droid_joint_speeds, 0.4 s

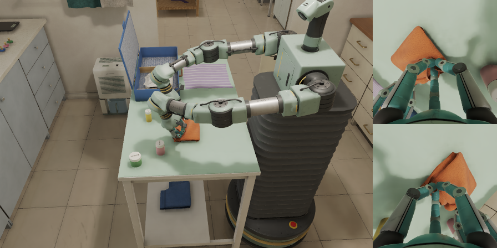R joints 83 8 -96 42 146 -113 -33, 569 -68 889, -35 15 -92, -20 95 23, 3, tips 0 -5 148, 9 7 148, -10 8 148. L joints 82 7 -92 41 144 -116 -31, 569 64 888, -35 -16 -92, 19 95 -23, 1, tips 0 8 147, 5 -3 147, -10 -7 148. Torso joints 377. Base. Camera 573 1094 1855, -3 -75 -66, -100 4 -1

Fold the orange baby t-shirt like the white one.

[0.07, 0.16, 0.00, 0.40, 0.01, 0.06, 0.20, 1.00, 0.000, 0.000, 0.000, 0.000, 0.000, 0.000, 0.000, 0.000, 0.000, 0.06, 0.19, -0.01, 0.47, 0.02, 0.07, 0.24, 1.00, 0.000, 0.000, 0.000, 0.000, 0.000, 0.000, 0.000, 0.000, 0.000, 0.000, 0.000, 0.000, 0.000]
